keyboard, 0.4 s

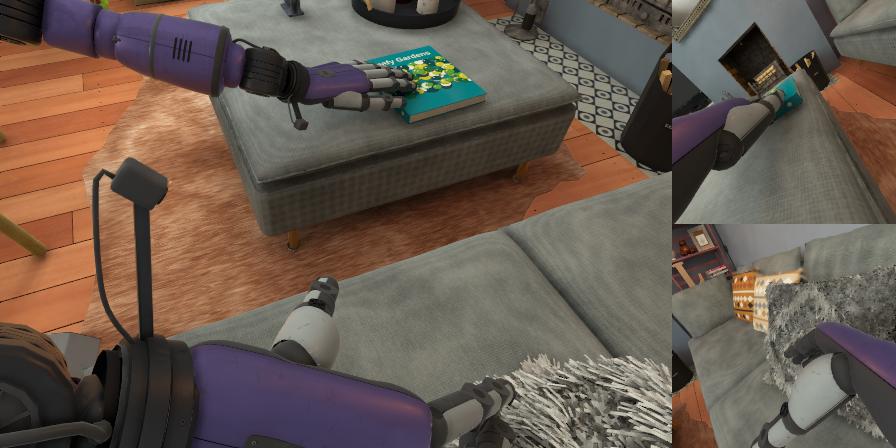R 76 421 203, 42 62 66, 81 7 -58, 168, tips 26 -19 216, 37 182 218, 7 183 219, -22 184 213, -49 181 180. L 73 733 958, 29 94 19, -79 35 -50, 54, tips 97 -181 130, 47 -252 168, 8 -271 175, -31 -254 170, -70 -215 149. Camera 1057, 1 76 65, 100 -2 0

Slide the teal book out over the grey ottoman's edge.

L> a14 f2 s6 x15 middle -1 2 2 ring -1 1 1
